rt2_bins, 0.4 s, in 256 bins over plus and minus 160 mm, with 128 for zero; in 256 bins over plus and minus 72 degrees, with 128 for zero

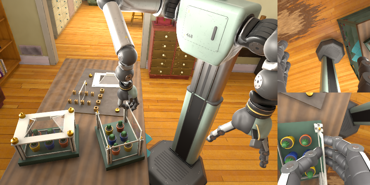R 445 -112 184, -21 -8 -97, -92 35 17, 0, tips 0 -10 144, 23 6 146, 0 6 146, -23 5 146. L 449 384 377, -1 0 -100, 40 -92 0, 126, tips 0 76 145, 23 -74 147, 0 -74 147, -23 -74 147. Base. Camera 931 440 847, -56 -56 -61, -74 67 6

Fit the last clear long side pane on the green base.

0 128 128 100 128 128 128 255 128 128 128 128 128 128 128 128 128 128 128 128 128 128 128 128 128 128 0 128 128 128 128 128 128 128 128 128 128 128 128 128 128 128
